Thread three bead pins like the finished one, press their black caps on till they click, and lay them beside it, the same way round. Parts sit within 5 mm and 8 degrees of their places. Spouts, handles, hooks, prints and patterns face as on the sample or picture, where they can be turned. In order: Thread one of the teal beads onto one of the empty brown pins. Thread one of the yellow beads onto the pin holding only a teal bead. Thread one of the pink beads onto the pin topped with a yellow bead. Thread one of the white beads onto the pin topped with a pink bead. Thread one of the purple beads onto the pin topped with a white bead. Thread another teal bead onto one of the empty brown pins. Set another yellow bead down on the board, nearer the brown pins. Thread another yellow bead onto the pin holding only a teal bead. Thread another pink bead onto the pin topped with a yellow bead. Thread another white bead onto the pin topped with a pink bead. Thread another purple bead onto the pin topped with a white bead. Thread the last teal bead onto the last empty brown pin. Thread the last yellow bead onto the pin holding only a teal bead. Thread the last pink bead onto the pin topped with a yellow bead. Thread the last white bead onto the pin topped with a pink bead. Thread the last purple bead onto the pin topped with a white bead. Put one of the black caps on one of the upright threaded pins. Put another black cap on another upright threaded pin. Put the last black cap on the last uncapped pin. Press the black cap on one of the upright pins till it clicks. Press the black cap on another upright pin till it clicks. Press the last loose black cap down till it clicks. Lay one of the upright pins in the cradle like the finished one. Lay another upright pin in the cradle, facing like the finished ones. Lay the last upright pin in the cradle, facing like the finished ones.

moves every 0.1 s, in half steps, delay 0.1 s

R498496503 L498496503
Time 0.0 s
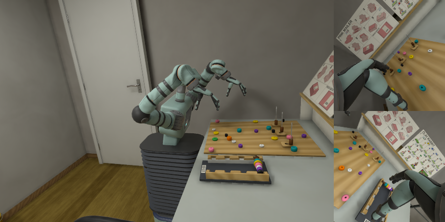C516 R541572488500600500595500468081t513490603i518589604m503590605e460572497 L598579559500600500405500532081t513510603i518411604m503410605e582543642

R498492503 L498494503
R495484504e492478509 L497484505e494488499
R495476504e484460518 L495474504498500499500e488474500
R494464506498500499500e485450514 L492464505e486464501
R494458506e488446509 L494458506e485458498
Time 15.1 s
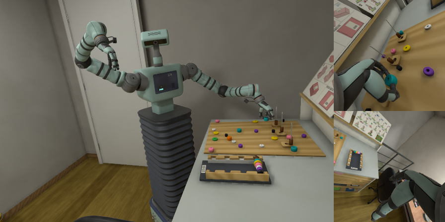C516 R439512491500600500552500414081t513490603i518589604m503590605e380500558 L641620554500600499441500581013t514479591i515444592m505463555e600589640

L548422513
L561430507
L563440501i501507497m500499499
L549454500
L532468501
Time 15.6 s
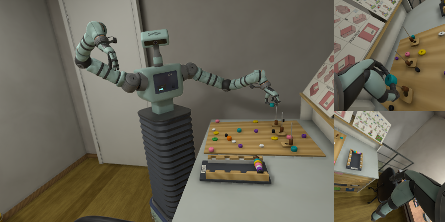C516 R439512491500600500552500414081t513490603i518589604m503590605e380500558 L654601557499600500441500581013t514479591i515444592m505463553e607578637

L515482502
hold
L499496502
hold
L499500502
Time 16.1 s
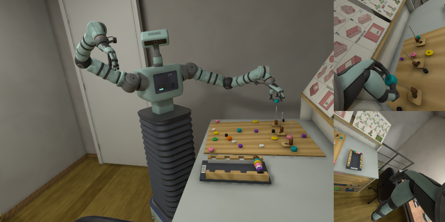C516 R439512491500600500552500414081t513490603i518589604m503590605e380500558 L658597557499600500441500581013t514479591i515444592m505462553e608575635

L499510502
L499518502
L501522503
L500522504
L498520503
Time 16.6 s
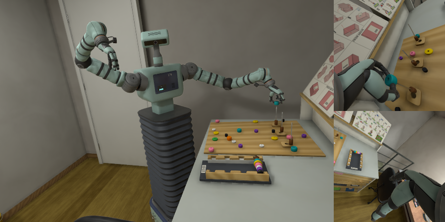C516 R439512491500600500552500414081t513490603i518589604m503590605e380500558 L658601556500600500441500581013t514479591i515444592m505462553e607576635

L499522502
L499532502
L499542502
L499548502
L499548502t500496499i501506498
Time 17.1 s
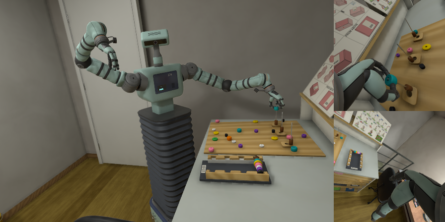C516 R439512491500600500552500414081t513490603i518589604m503590605e380500558 L658610557499600500441500581013t514479591i515444592m505462553e606580636

L499538502t500499499i500502499
L499528502t500501500i500499500
L499514502t500502500
L499504502t500503500i500498500
Lt500503500i500498500
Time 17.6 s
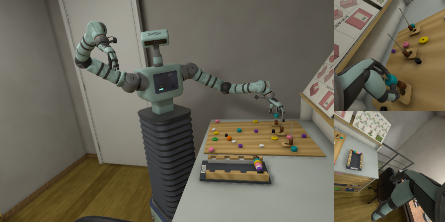C516 R439512491500600500552500414081t513490603i518589604m503590605e380500558 L659620557500600500441500581015t514480591i515442592m505462553e604583635

Lt499505500i499494500m500500501
Lt499503500i499495500m500501505
Lm500500505
Li500499499m500500505
L499494502i500500499m500500505
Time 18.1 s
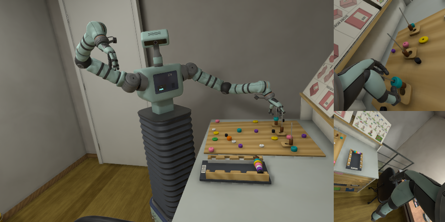C516 R439512491500600500552500414081t513490603i518589604m503590605e380500558 L659620557500600500441500581022t514485591i514437592m505463557e603583635

L498476503
L498454503
L501432503m500500501e509480496
L498418508m500500501e512478500
L482432526
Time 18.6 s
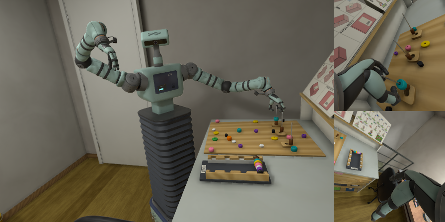C516 R439512491500600500552500414081t513490603i518589604m503590605e380500558 L659612557500600500441500581022t513485591i514437591m505463562e605581635

L464460548t500501500i500499500
L452500564
L447540573t500502500i500498500
L446560575
L448566571
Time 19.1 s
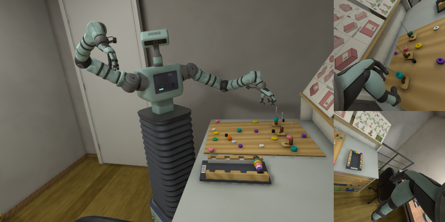C516 R439512491500600500552500414081t513490603i518589604m503590605e380500558 L649606570500600499441501581024t513486591i514436591m505463562e604583652

L455576559
L463582545502500501500
L476570528i499499500e462534524
L490550513
R500498500 L498526503
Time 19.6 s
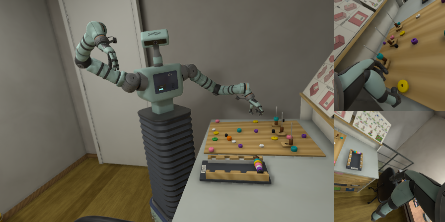C516 R439512491500600500552500414081t513490603i518589604m503590605e380500558 L638627584500600500441500581025t513487591i514435591m505463562e593593668

hold
hold
hold
L499506502
L497514501
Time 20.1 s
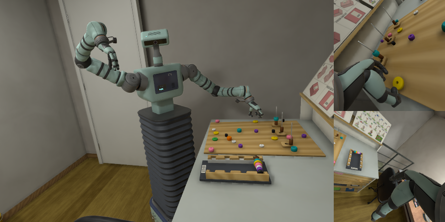C516 R439512491500600500552500414081t513490603i518589604m503590605e380500558 L638630584500600500441500581026t513487591i513434591m505463562e591594668

L499520502
L500524500
L498522499
L499518502t500498500i500503500
L499508502t501492500i501508500
